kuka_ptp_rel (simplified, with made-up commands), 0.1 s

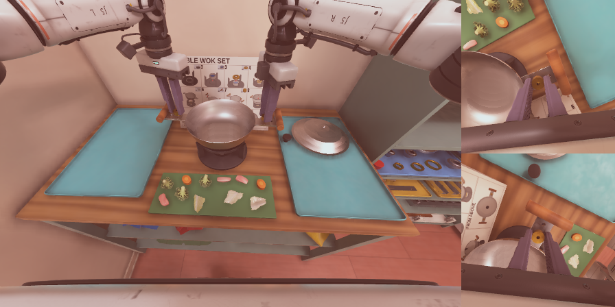R joints 105 17 -98 63 -76 93 -58, 566 -115 190, 0 0 -100, -97 -24 0, 25. L joints 109 19 -109 55 -69 90 12, 596 183 191, 0 2 -100, 35 94 2, 23. Torso joints 379. Base. Head 0 50. Camera 147 0 494, 64 0 -77, 0 -100 0

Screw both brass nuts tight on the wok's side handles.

R: PTP_REL {A1 0.54, A2 -0.07, A3 -1.26, A4 0.05, A5 0.99, A6 -0.75, A7 12.18}
R: GRIP(0.0)
L: PTP_REL {A1 -0.45, A2 0.06, A3 0.90, A4 0.07, A5 -0.93, A6 0.38, A7 -11.87}
L: GRIP(0.0)
